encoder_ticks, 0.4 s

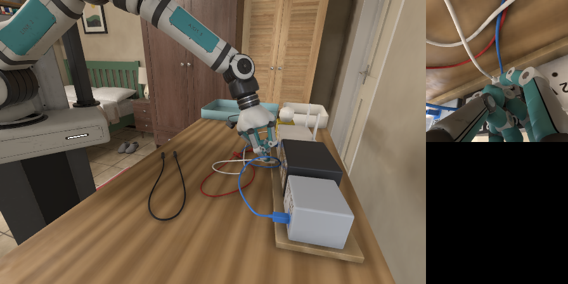R joints -58 43 82 -27 38 33, 494 561 891, 41 13 -90, 64 66 38, 24, tips 0 32 89, 16 -3 144, -3 -11 124, 8 -14 107, -8 1 142. Torso joints 620. Base. Camera 833 140 1162, -75 52 -40, 57 82 1
1389,2534,2985,1740,2482,2429,24,0,32,89,16,-3,144,-3,-11,124,8,-14,107,-8,1,142,620,0,0,2048

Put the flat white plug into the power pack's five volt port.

1393,2546,2965,1759,2482,2415,31,0,28,100,4,-3,138,-13,-18,108,13,-17,93,9,3,128,620,0,0,2048
